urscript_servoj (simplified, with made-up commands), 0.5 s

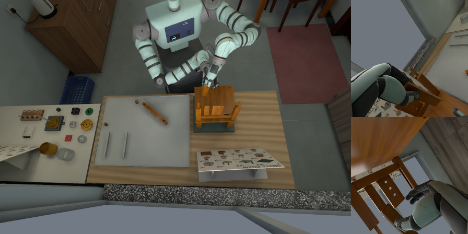R joints 61 11 -65 108 8 -123 17, 490 24 1111, 78 -62 10, 63 77 -13, 42, tips 12 12 105, 18 66 105, 3 67 105. L joints 88 40 -44 91 104 -91 55, 528 2 1208, 0 -15 -99, -75 65 -10, 4, tips 13 -31 104, 17 -47 105, 3 -48 105. Torso joints 292. Base. Camera 979 -224 2007, -39 1 -92, 32 94 -12
right: servoj([1.0644, 0.1868, -1.1424, 1.8781, 0.1483, -2.1539, 0.2959])
right: rq_move(122)
right: set_thumb([0.012, 0.012, 0.105])
right: set_index([0.018, 0.066, 0.105])
right: set_middle([0.003, 0.067, 0.105])
left: servoj([1.5304, 0.7009, -0.7745, 1.5923, 1.8121, -1.5948, 0.9662])
left: rq_move(244)
left: set_thumb([0.013, -0.031, 0.104])
left: set_index([0.017, -0.047, 0.105])
left: set_middle([0.003, -0.048, 0.105])
set_torso([0.292])
set_base([0.000, 0.000, 0.0000])

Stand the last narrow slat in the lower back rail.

right: servoj([1.0220, 0.0729, -1.1275, 1.8998, 0.1516, -2.2869, 0.3113])
right: set_thumb([0.012, 0.011, 0.105])
right: set_middle([0.003, 0.066, 0.105])
left: servoj([1.6326, 0.7676, -0.7879, 1.6454, 1.9149, -1.6847, 1.1069])
left: rq_move(255)
left: set_thumb([0.014, -0.043, 0.100])
left: set_index([0.017, -0.040, 0.102])
left: set_middle([0.004, -0.044, 0.103])
set_base([0.000, 0.000, -0.0004])
